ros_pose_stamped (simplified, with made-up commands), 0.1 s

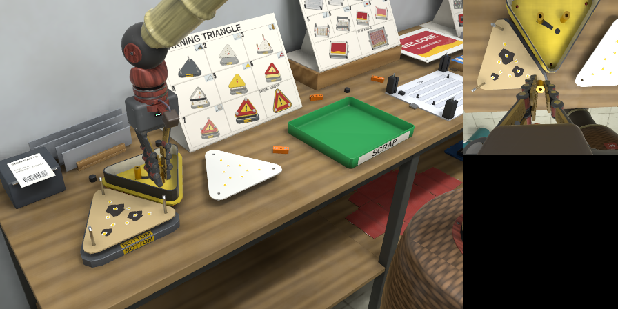R 603 324 126, -1 0 -100, -2 -100 0, 13. Base. Camera -140 688 709, 67 -50 -55, -60 -80 -1
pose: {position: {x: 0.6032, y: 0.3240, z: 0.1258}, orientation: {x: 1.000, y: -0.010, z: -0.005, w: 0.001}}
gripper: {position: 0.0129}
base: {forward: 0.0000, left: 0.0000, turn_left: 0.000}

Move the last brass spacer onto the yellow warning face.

pose: {position: {x: 0.6457, y: 0.3079, z: 0.1247}, orientation: {x: 1.000, y: -0.010, z: -0.005, w: 0.002}}
gripper: {position: 0.0001}
base: {forward: 0.0001, left: 0.0001, turn_left: 0.000}
